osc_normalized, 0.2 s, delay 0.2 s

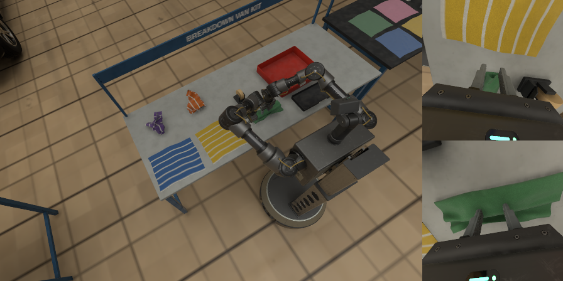R 535 14 28, 0 0 -100, 2 -100 0, 44. L 512 182 84, 14 0 -99, 99 2 14, 28. Base. Camera -134 696 1407, 43 -15 -89, -48 -87 -9

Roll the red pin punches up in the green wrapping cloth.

[0.040, -0.002, 0.000, 0.000, 0.000, 0.000, 0.20, 0.000, 0.000, 0.000, 0.000, 0.000, 0.000, 0.49, 0.000, 0.000, 0.000]
